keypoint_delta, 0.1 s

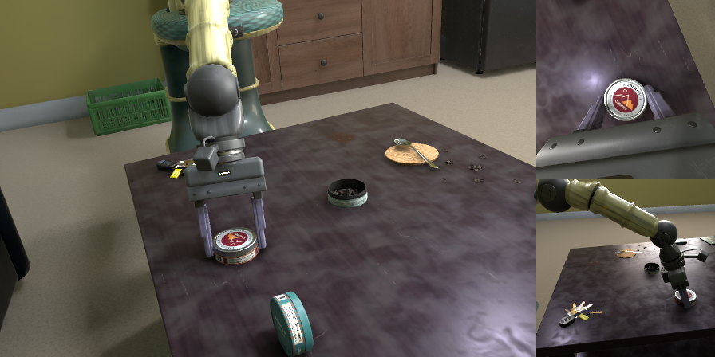R -93 402 620, 4 94 -35, -99 0 -11, 65. Camera 419, -5 44 90, 99 11 0

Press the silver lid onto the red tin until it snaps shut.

R500501500490500499510500501
